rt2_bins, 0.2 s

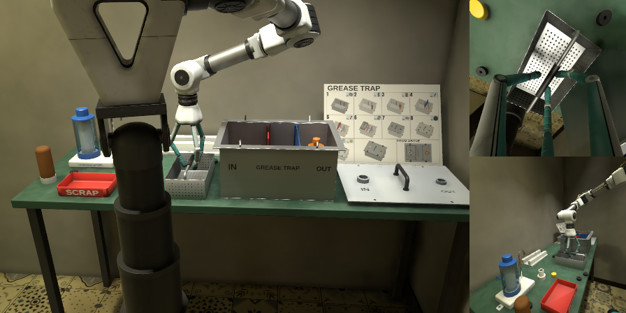R 417 -155 75, 0 0 -100, -29 -96 0, 34, tips 0 -23 200, 20 12 199, -21 12 199. Base. Camera -801 -38 610, 90 -19 -39, -22 -98 -1

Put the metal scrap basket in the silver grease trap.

0 128 128 128 128 128 128 217 128 130 128 126 127 128 130 127 128 128 128 128
